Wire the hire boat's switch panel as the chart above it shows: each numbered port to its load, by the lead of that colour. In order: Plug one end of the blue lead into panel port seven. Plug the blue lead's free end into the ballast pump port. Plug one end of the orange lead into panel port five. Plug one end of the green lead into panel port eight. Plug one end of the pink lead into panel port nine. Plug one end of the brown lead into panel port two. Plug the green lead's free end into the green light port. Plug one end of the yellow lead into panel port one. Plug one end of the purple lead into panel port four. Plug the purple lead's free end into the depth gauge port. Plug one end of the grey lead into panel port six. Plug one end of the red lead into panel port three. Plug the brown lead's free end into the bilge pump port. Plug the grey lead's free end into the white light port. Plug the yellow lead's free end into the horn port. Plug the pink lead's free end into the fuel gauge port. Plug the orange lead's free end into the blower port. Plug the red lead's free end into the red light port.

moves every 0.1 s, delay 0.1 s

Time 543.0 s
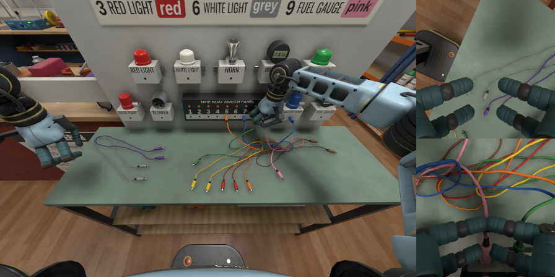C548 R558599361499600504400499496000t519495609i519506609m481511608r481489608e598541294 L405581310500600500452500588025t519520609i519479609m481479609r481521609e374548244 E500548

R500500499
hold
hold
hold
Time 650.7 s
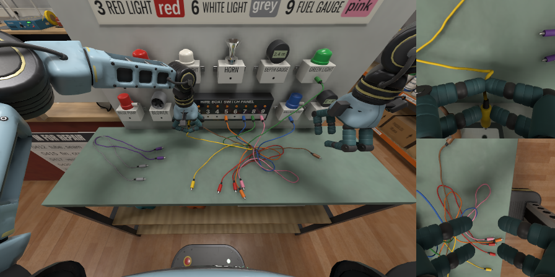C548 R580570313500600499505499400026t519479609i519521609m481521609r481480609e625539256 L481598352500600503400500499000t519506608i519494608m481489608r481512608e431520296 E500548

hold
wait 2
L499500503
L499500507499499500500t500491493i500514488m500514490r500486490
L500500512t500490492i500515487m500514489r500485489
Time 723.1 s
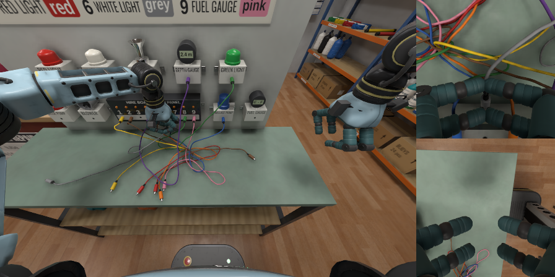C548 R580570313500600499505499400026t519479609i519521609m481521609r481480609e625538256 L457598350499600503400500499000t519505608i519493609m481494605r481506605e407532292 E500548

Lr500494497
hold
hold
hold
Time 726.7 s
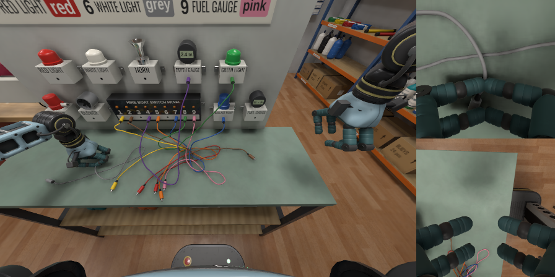C548 R580570314500600499505499400026t519479609i519521609m481521609r481480609e625538256 L387623328500600500404500473000t519505608i519493609m481494606r481505605e376549255 E500548

L501499499
hold
hold
L501499499
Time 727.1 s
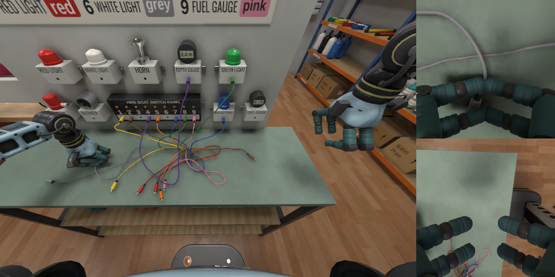C548 R580570314500600499505499400026t519479609i519521609m481521609r481480609e625538256 L387623328500600500404500473000t519505608i519493609m481494606r481505605e376549255 E500548

hold
Lt500491494
hold
hold
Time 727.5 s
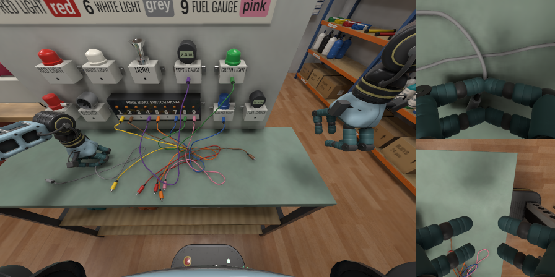C548 R580570314500600499505499400026t519479609i519521609m481521609r481480609e625538256 L388623328500600500404500473000t519505609i519493609m481494606r481505605e376549255 E500548

Li500514489
hold
hold
hold
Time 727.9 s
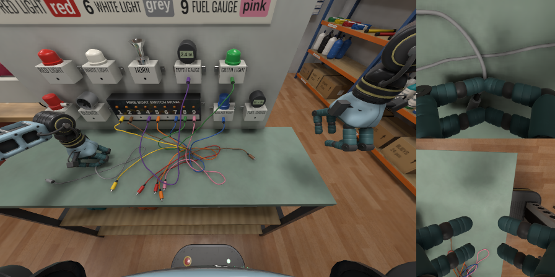C548 R580570314500600499505499400026t519479609i519521609m481521609r481480609e625538256 L388623328500600500404500473000t519505609i519493610m481494606r481505605e376549255 E500548

hold
hold
hold
Lm500507495
hold
hold
hold
Lr500494495
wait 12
L500499499t500493494i500512490m500505496r500495496
L500498499t500501498i500504495m500498500r500502500
L500497499t500511500i500492499m500489503r500511503
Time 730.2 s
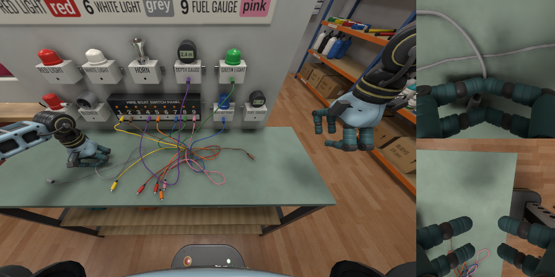C548 R580570314500600499505499400026t519479609i519521609m481521609r481480609e625538256 L388623328500600500404500473000t519505609i519493610m481494606r481505605e376549255 E500548

Lt500512500i500487500m500486504r500515504
Lt500514501i500486501m500488503r500513503
L501498499t500508500i500491500
Lt500504500i500496500
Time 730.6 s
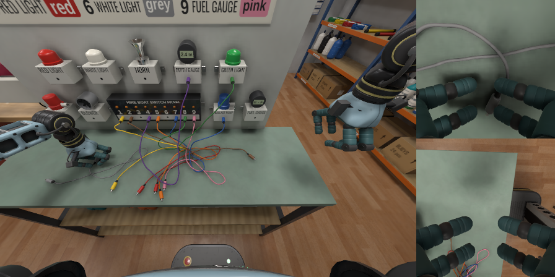C548 R580570314500600499505499400026t519479609i519521609m481521609r481480609e625538256 L388623328500600500404500473021t519518609i519481609m481482609r481518609e376549255 E500548

Li500499500
L500497499
L500495499
L500493499
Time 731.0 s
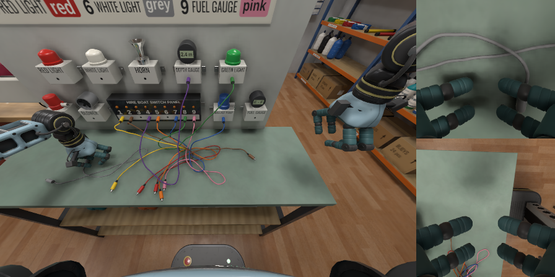C548 R580570314500600499505499400026t519479609i519521609m481521609r481480609e625538256 L388622328500600500404500473025t519520609i519479609m481480609r481521609e376549255 E500548

L500493499
hold
hold
hold
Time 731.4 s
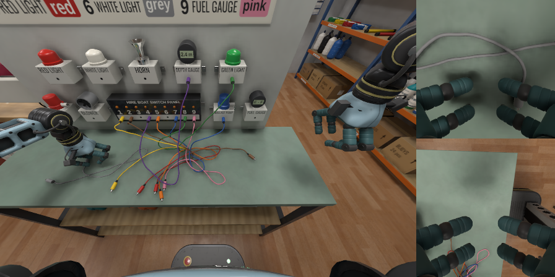C548 R580570314500600499505499400026t519479609i519521609m481521609r481480609e625538256 L388620328500600500404500473025t519520609i519479609m481480609r481521609e376549255 E500548

hold
L494499496500499500500
L486498492
L478499489
L475501488501499500500
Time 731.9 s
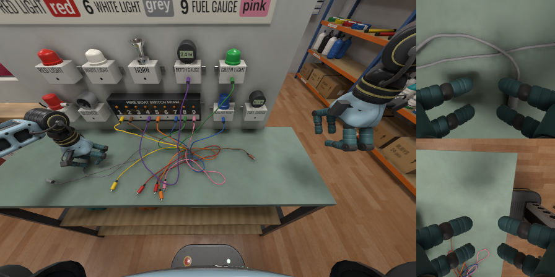C548 R580570314500600499505499400026t519479609i519521609m481521609r481480609e625538256 L386620327500600500404500472025t519520609i519479609m481480609r481521609e376549253 E500548

L477504491
L483507495500499500500
L490506498
hold
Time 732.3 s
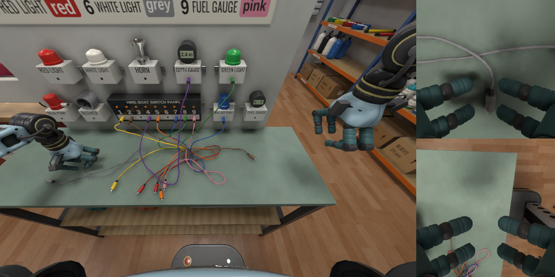C548 R580570314500600499505499400026t519479609i519521609m481521609r481480609e625538256 L378622325500600500404500471025t519520609i519479609m481480609r481521609e375551250 E500548

L499500499
hold
hold
hold
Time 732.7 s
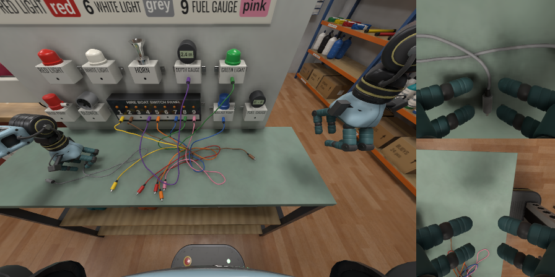C548 R580570314500600499505499400026t519479609i519521609m481521609r481480609e625538256 L377622325500600500404500471025t519520609i519479609m481480609r481521609e375551250 E500548

L500504498t500495500i500505500m500505500r500495500
L500509498
L499513497500501500500t500495500i500505500m500505500r500495500
L499514497t500495500i500505500m500505500r500495500
L499509497501501500500t500495500i500505500m500505500r500495500
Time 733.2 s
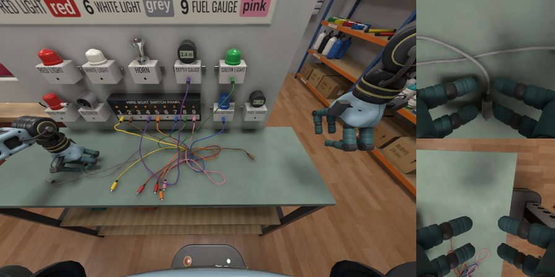C548 R580570314500600499505499400026t519479609i519521609m481521609r481480609e625538256 L377625324500600500404500471016t519516609i519484609m481484609r481516609e375551250 E500548

Lt500495500i500505500m500505500r500495500
Lt500495500i500505500m500500501r500500501
Lt500495500i500505500m500499500r500501500
Lt500495500i500505500
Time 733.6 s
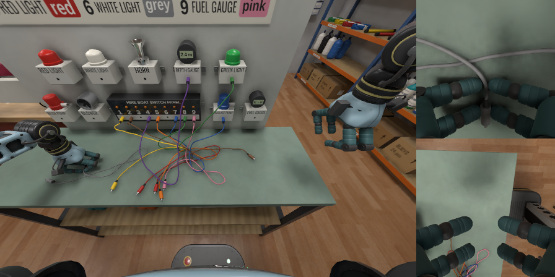C548 R580570314500600499505499400026t519479609i519521609m481521609r481480609e625538257 L376627324500600501404500472005t519510609i519489609m481488609r481513609e374551250 E500548

Lt500495500i500505500
Lt500499499i500502499m500502499r500498499
L500503499t500496497i500507495m500508496r500492496
Lt500493494i500512491m500512492r500488492
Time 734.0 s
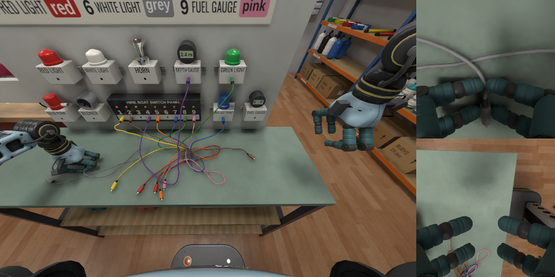C548 R580570314500600499505499400026t519479609i519521609m481521609r481480609e625538257 L376626324500600500404500472000t519507610i519491610m481486609r481514609e375551250 E500548

Lt500492493i500513490m500513491r500487491
Lt500492494i500512491
L500500499r500489492
L500493499m500511492
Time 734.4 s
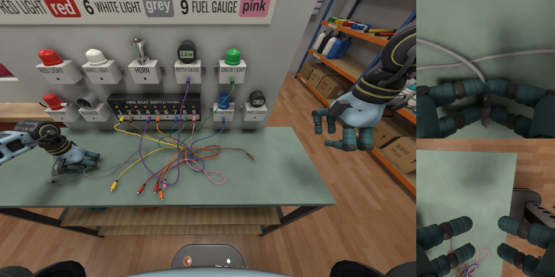C548 R580570314500600499505499400026t519479609i519521609m481521609r481480609e625538257 L376627324500600500404500472000t519507608i519492608m481489608r481511608e375551250 E500548

L500482499
L500462499
L502445499
L506433500
